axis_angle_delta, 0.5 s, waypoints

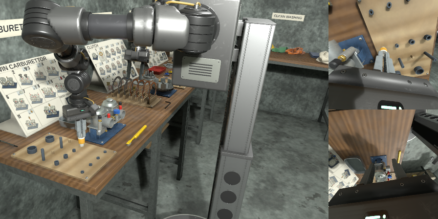R 377 -203 1049, 0 34 -94, -100 0 0, 48. L 466 161 912, 0 0 -100, 62 78 0, 6. Base. Camera -10 989 1428, 18 -90 -40, -97 -22 6

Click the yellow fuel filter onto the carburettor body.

right position: 0.0 0.0 0.0
left position: 0.1 -0.1 1.6; rotation: 0.60 -0.79 0.11 0.1; gripper: 0.0
base: 0.0 0.0 0.0
